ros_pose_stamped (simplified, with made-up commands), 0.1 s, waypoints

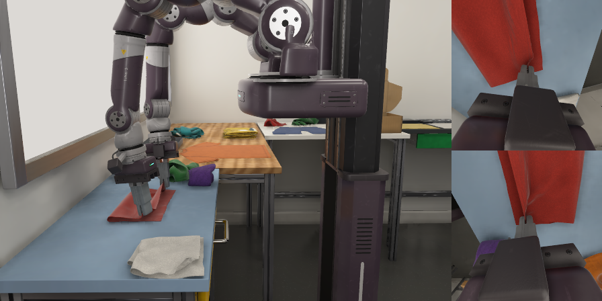R 371 -99 825, -9 19 -98, 100 -1 -10, 2. L 383 126 827, -17 0 -99, -91 37 16, 2. Base. Camera 183 993 1136, 0 -98 -19, -100 0 -1
right_pose: {position: {x: 0.3709, y: -0.0986, z: 0.8248}, orientation: {x: -0.709, y: -0.697, z: -0.033, w: 0.100}}
right_gripper: {position: 0.0020}
left_pose: {position: {x: 0.3829, y: 0.1264, z: 0.8266}, orientation: {x: 0.558, y: -0.826, z: -0.047, w: 0.071}}
left_gripper: {position: 0.0022}
base: {forward: 0.0000, left: 0.0000, turn_left: 0.000}

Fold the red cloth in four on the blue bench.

right_pose: {position: {x: 0.3712, y: -0.0991, z: 0.8253}, orientation: {x: -0.709, y: -0.697, z: -0.032, w: 0.101}}
right_gripper: {position: 0.0220}
left_pose: {position: {x: 0.3830, y: 0.1265, z: 0.8266}, orientation: {x: 0.558, y: -0.826, z: -0.048, w: 0.071}}
left_gripper: {position: 0.0242}
base: {forward: 0.0001, left: -0.0004, turn_left: -0.001}
